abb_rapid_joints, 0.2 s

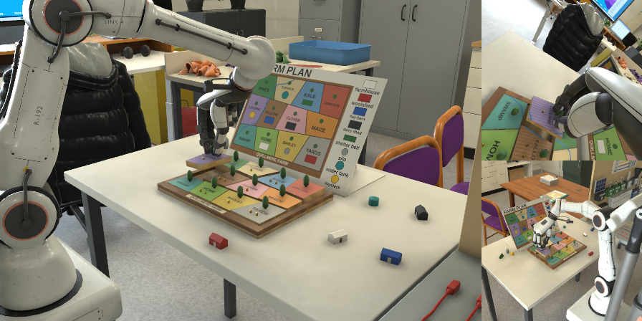R joints 14 12 98 14 93 -134, 561 27 886, 1 7 -100, 17 98 7, 2, tips 21 55 176, 34 80 178, 8 76 178, -15 60 80, -31 59 73. Torso joints 315. Base. Camera -195 -837 1284, 66 67 -35, 71 -70 -1
MoveAbsJ [14.3,12.0,98.2,14.5,92.7,-134.3], vmax, fine, tool0;
g_MoveTo 1.6;
Set_thumb [20.9,55.0,176.0];
Set_index [33.8,79.9,178.1];
Set_middle [8.3,76.0,177.6];
Set_ring [-14.6,59.9,79.9];
Set_little [-31.1,59.3,72.6];
Set_torso [314.8];
Set_base [0.0,0.0,0.0];

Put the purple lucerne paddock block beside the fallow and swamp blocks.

MoveAbsJ [14.6,12.1,99.2,15.6,91.7,-135.4], vmax, fine, tool0;
g_MoveTo 0.0;
Set_thumb [21.6,63.0,173.8];
Set_index [32.9,74.4,176.5];
Set_middle [8.7,73.8,176.3];
Set_ring [-14.9,60.3,79.6];
Set_little [-30.4,59.1,73.0];
Set_base [0.1,-0.2,0.0];
